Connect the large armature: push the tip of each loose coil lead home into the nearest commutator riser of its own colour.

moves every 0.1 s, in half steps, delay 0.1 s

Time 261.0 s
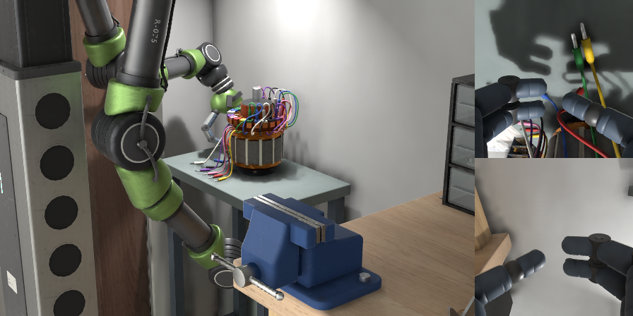C519 R548674612577500564436500577014t500484630i512515631m488515631e453601565 L489665750493594467598513514014t500516629i512485631m488485631e428600694

L511496490496500495500
L514498485494500494500
L514502485494500494500
L513504483494500494500
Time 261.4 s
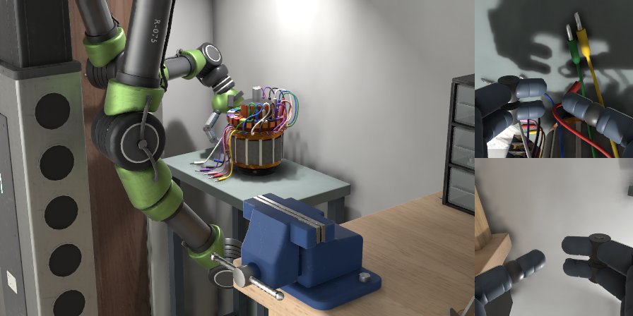C519 R548674612577500564436500577014t500484630i512515631m488515631e453601565 L491664748495594465598511514014t500516629i512485631m488485631e428600694

L511506483494500494500
L512508485492500494500
L511510490494500496500
L511510494
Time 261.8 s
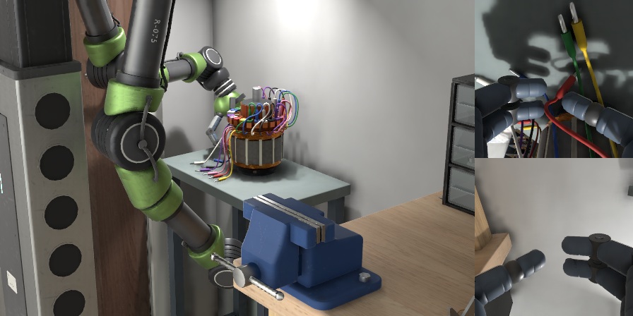C519 R548674612577500564436500577014t500484630i512515631m488515631e453601565 L493666746498592462599508514014t500516629i512485631m488485631e429600694

L508510497
hold
L502502499
hold
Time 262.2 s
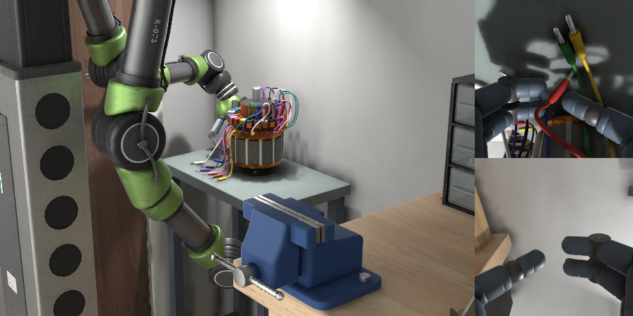C519 R548674612577500564436500577014t500484630i512515631m488515631e453601565 L495667745499592460599507514014t500516629i512485631m488485631e429600695

hold
hold
L499500496
Lt500496500i500504500m500505500
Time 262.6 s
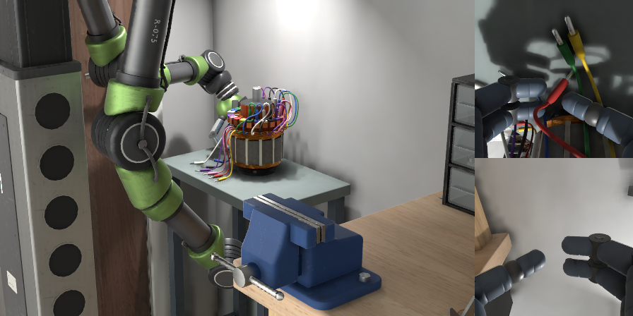C519 R548674612577500564436500577014t500484630i512515631m488515631e453601565 L495667745499592461599507514014t500516629i512485631m488485631e430600695

Lt500495500i500505500
Lt500495500i500505500m500505500
Lt500495500i500505500m500506500
L499498498t500495500i500505500m500505500
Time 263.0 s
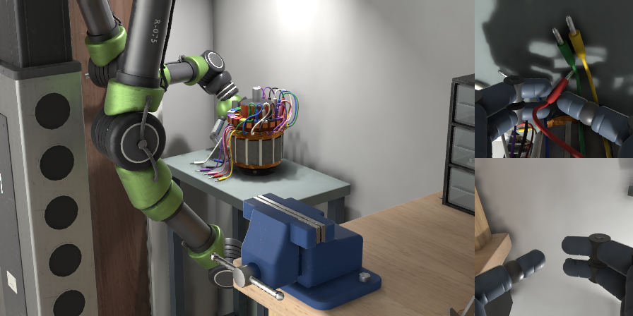C519 R548674612577500564436500577014t500484630i512515631m488515631e453601565 L495668745499592461599507514004t500511629i512490631m488490631e429600695

Lt500495500i500505500m500506500
Lt500501500i500500499m500506500
Lm500506500
Lt500497498i500504498m500501499
